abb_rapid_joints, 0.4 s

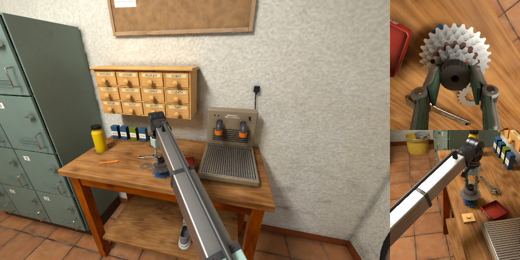R joints -38 107 226 219 0 -107 165, 732 533 107, 0 0 -100, -80 61 0, 39. Torso joints 461. Base. Camera 45 190 606, 89 20 -41, 22 -98 0
MoveAbsJ [-38.1,106.9,226.2,218.9,-0.3,-106.9,165.3], vmax, fine, tool0;
g_MoveTo 39.1;
Set_torso [461.5];
Set_base [0.0,0.0,0.0];

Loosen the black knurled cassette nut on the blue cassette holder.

MoveAbsJ [-38.1,106.9,225.7,218.6,-0.2,-106.7,112.9], vmax, fine, tool0;
g_MoveTo 0.4;
Set_base [-0.2,0.0,0.0];
